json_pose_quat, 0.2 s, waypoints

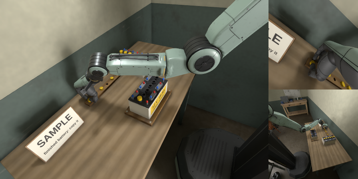R 717 299 17, 0 0 -100, 100 1 0, 6, tips 22 38 129, 24 75 131, 8 53 89, -13 49 80. Base. Camera 239 571 539, 42 -58 -70, -85 -52 -9
{"arm": {"position": [0.717, 0.299, 0.017], "rotation": [0.001, 0.705, 0.710, 0.002], "gripper": 0.006, "thumb": [0.022, 0.038, 0.129], "index": [0.024, 0.075, 0.131], "middle": [0.008, 0.053, 0.089], "ring": [-0.013, 0.049, 0.080]}, "base": [0.000, 0.000, 0.000]}

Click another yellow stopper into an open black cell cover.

{"arm": {"gripper": 0.003, "thumb": [0.022, 0.039, 0.129], "index": [0.025, 0.070, 0.131], "middle": [0.008, 0.053, 0.090]}}
